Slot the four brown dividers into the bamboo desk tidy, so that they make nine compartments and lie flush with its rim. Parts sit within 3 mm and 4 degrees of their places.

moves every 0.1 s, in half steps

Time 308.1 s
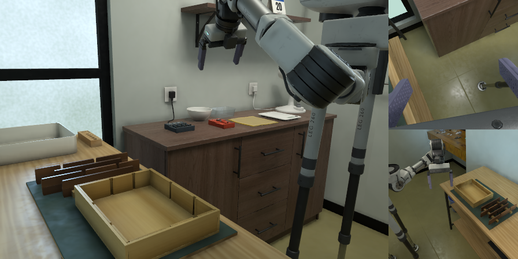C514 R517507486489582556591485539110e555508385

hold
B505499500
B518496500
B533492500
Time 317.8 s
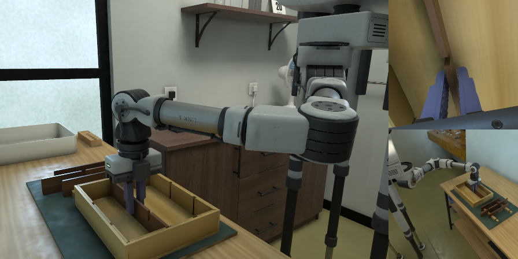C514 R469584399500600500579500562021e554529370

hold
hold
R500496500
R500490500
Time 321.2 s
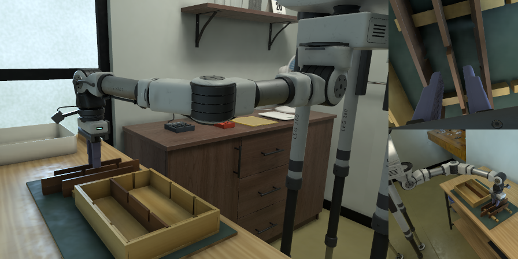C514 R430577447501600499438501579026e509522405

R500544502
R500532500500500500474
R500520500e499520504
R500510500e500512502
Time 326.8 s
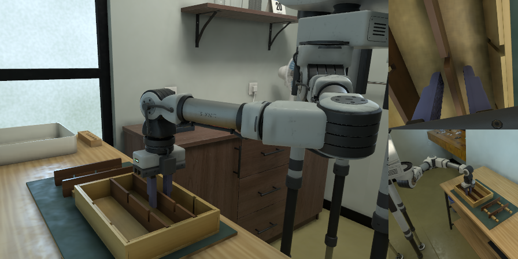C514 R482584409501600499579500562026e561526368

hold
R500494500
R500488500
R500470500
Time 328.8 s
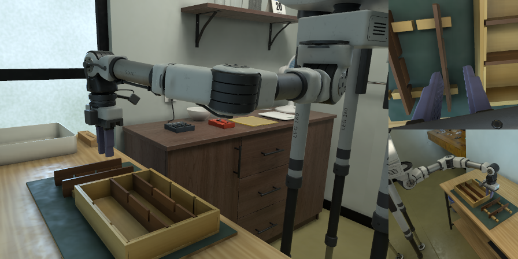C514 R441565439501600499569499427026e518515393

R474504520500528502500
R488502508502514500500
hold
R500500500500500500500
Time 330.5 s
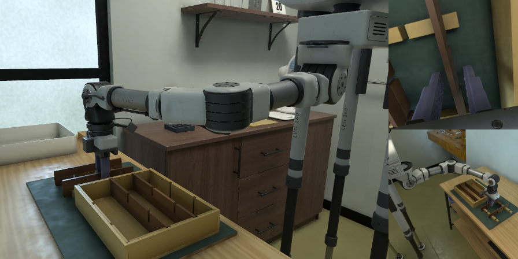C514 R438584440500600499562499421026e516524396

R500508500
hold
hold
hold
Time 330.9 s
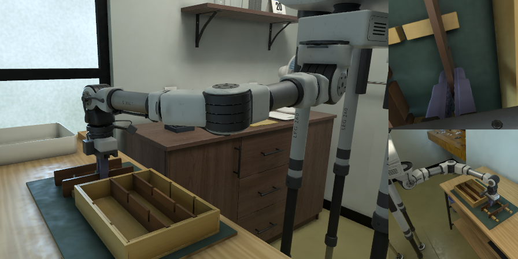C514 R438585440501600499562499421005e516525396

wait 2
R500492500
R500482500
R500456500
R500434500
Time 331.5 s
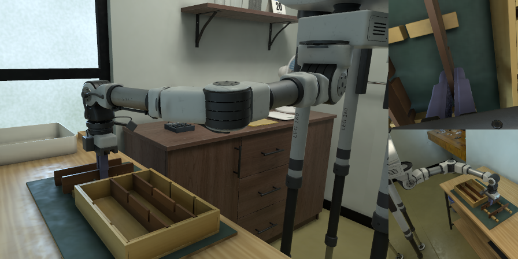C514 R438581440501600499562499421005e516522396

R502418498e501464496
R507416493e505468493
R523430476
R540450456
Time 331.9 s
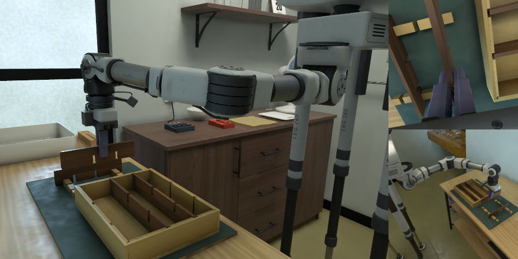C514 R440564438500600499562499421005e517515394

R562480436
R575494422
R580504416
R580508416
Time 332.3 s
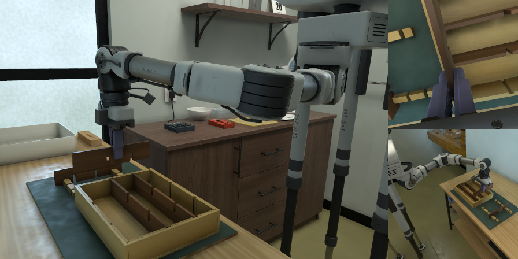C514 R455562423500600500562500421005e533515380

R574512424
R564512436
R542510459
R520506477
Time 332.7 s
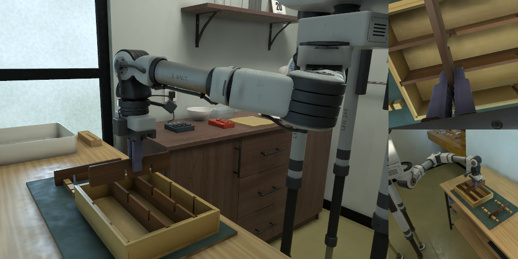C514 R468564410500600500562500421005e548516372

hold
R502500498
hold
R500500500
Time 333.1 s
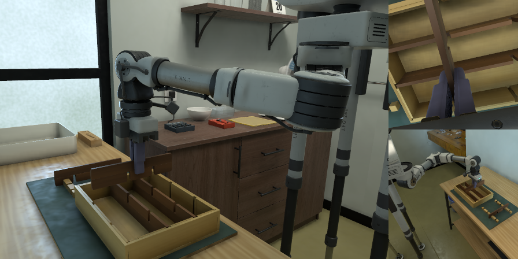C514 R469565409501600500562499421005e549516371

R500502500
R500512500
R502522500
R502526500
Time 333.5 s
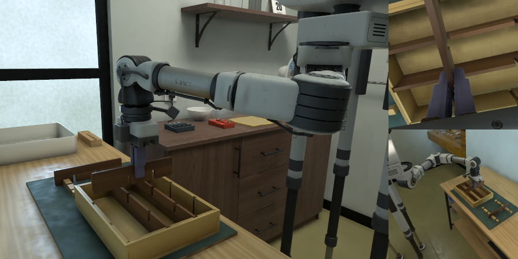C514 R469568409501600500562499421005e550518371

R500526500
R500524500
R500520500e498518502
R500518500
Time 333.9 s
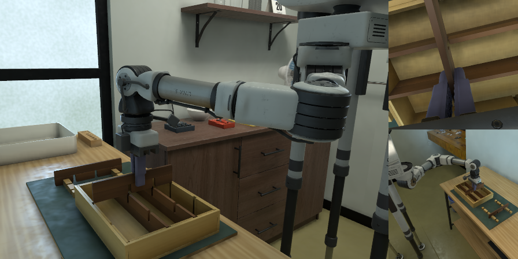C514 R469573409501600500562499421005e550521371

R500520500
R500524500
R500530500
R500536500
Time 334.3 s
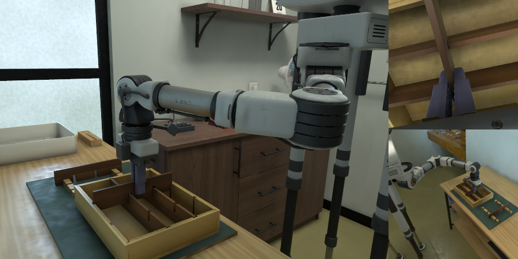C514 R469578409501600500562499421005e550524371

R500536500
R500530500
R500522500
R500512500
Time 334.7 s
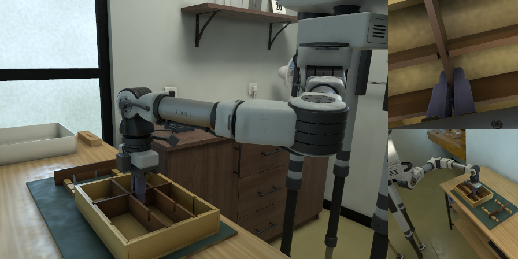C514 R469584409501600500562499421005e550527371

hold
hold
R500502500500500500521
hold
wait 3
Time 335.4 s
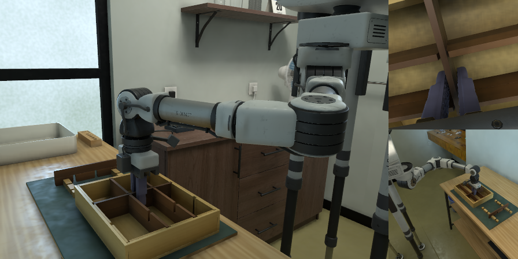C514 R469584409501600500562499421019e550527371

hold
hold
hold
R500496500
R500490500
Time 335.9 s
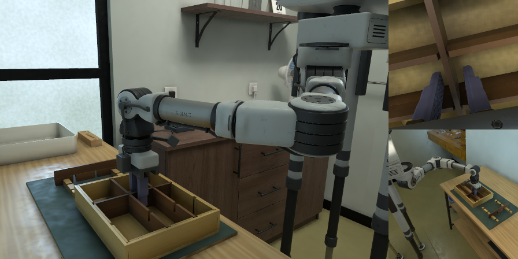C514 R469584409501600500562499421026e550527371

R500470500
R500446500
R497428504
R492420509
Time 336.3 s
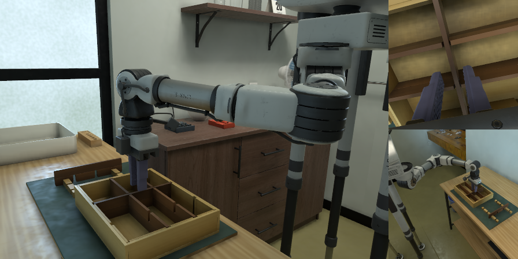C514 R469572409501600500562499421026e550521371

R475432526
R451456546
R429480569e417492544
R416494583
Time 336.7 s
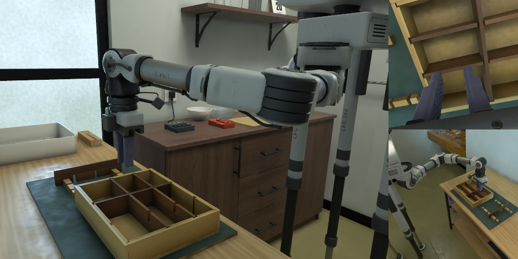C514 R460564418501600500562499421026e538516377

R409500590
R407502591
R407502591
R407504589
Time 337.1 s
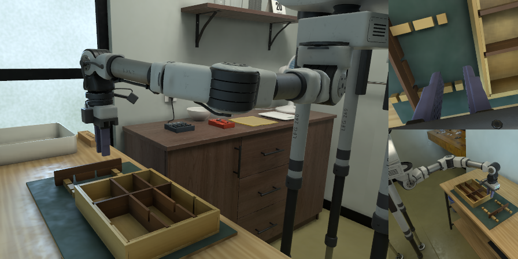C514 R438564439501600500562499421026e518514394

R412506584
R422508576
R439508556
R464506532
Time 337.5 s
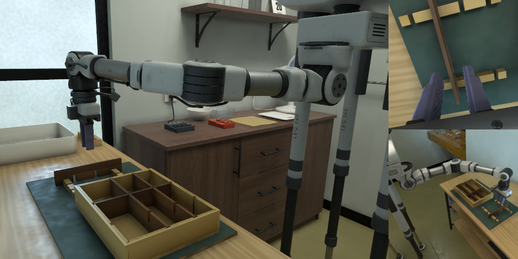C514 R423565453501600500562499421026e504513413

R483502513
hold
R498500500
hold
hold
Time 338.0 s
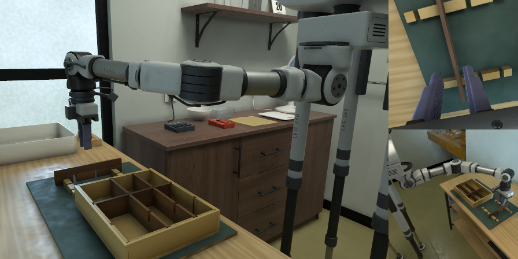C514 R422565454500600500562499421026e503513416

R500512500
R500526500
R498542500
R498552500
